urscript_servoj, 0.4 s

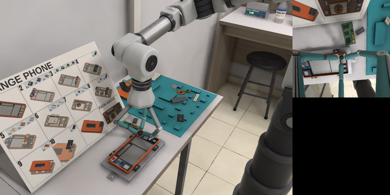R joints 72 7 -99 84 -108 77 30, 408 131 16, 0 0 -100, -63 -77 0, 22, tips 0 -17 168, 15 8 168, -15 9 168. Torso joints 437. Base. Camera 50 680 626, 43 -70 -56, -84 -54 3
servoj([1.2496, 0.1143, -1.7343, 1.4644, -1.8848, 1.3431, 0.5298])
rq_move(223)
set_thumb([0.000, -0.017, 0.168])
set_index([0.015, 0.008, 0.168])
set_middle([-0.015, 0.009, 0.168])
set_torso([0.437])
set_base([0.000, 0.000, 0.0000])

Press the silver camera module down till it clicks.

servoj([1.2683, 0.0834, -1.7582, 1.4347, -1.8585, 1.3292, 0.2117])
rq_move(246)
set_thumb([0.000, -0.008, 0.168])
set_index([0.007, 0.004, 0.168])
set_middle([-0.008, 0.004, 0.168])
